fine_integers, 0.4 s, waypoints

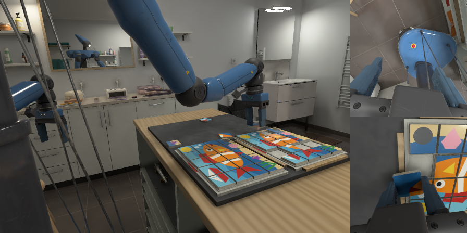R 463 -576 927, -4 -9 -99, -69 -72 9, 47. L 235 217 911, 0 0 -100, 0 -100 0, 94. Base. Camera -368 -460 1172, 93 25 -25, 25 -97 -6
46298,-57626,92656,28223,-11328,-15,4690,23505,21660,91107,31377,-17,5,9400,0,0,0

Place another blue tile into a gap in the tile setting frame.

45515,-61396,92079,26972,-13718,240,3591,23508,21666,91132,31380,-18,1,9400,21,12,1
